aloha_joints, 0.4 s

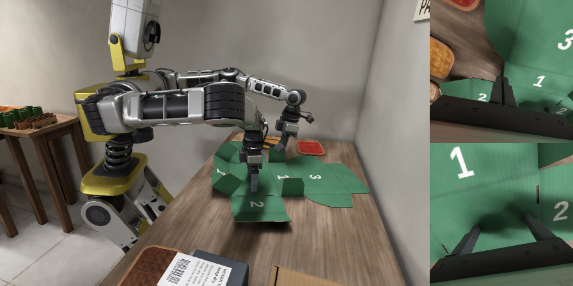R joints 98 16 -117 95 96 -65 73, 425 -42 15, 1 0 -100, 4 -100 0, 96. L joints 92 11 -108 47 110 -87 35, 554 117 63, -18 -1 -98, 3 -100 1, 2. Torso joints 359. Base. Camera 351 -780 465, -7 92 -38, 100 6 -3
[1.611, 0.198, -1.882, 0.820, 1.920, -1.520, 0.610, 0.02, 1.712, 0.287, -2.046, 1.655, 1.677, -1.128, 1.268, 0.87, 0.359, 0.000, 0.000, 0.000]

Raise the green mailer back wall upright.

[1.681, 0.292, -1.927, 1.070, 1.875, -1.395, 0.751, 0.04, 1.699, 0.288, -2.055, 1.656, 1.671, -1.119, 1.258, 0.87, 0.358, 0.000, 0.000, 0.000]
